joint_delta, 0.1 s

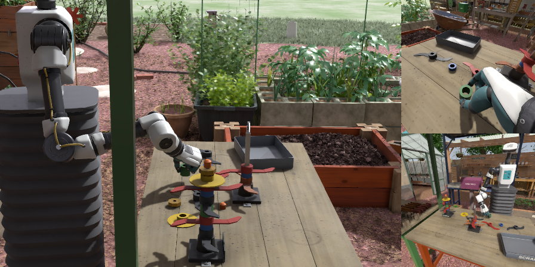R joints -1 22 110 49 -68 10, 435 -215 47, -6 50 -86, 99 12 0, 16, tips 17 24 124, 15 65 125, 6 45 62, -10 43 56, -22 42 51. Torso joints 448. Base. Camera 190 -2082 788, 15 94 -31, 99 -15 1

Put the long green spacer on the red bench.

R498488467500520469485t500517495i502483495m500500500r500499500l500500500 B500500500
